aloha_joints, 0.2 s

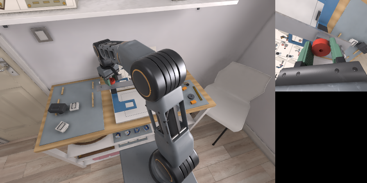R joints -21 21 90 0 69 166, 501 168 281, -1 0 -100, -56 83 1, 41. Torso joints 494. Base. Head -15 50. Camera 14 147 737, 62 -17 -77, -26 -97 0
[-0.363, 0.370, 1.571, 0.004, 1.208, 2.903, 0.44, 0.494, 0.000, 0.000, 0.000, -0.261, 0.872]

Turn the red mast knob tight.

[-0.363, 0.370, 1.571, 0.004, 1.208, 2.903, 0.55, 0.494, 0.000, 0.000, 0.000, -0.260, 0.872]
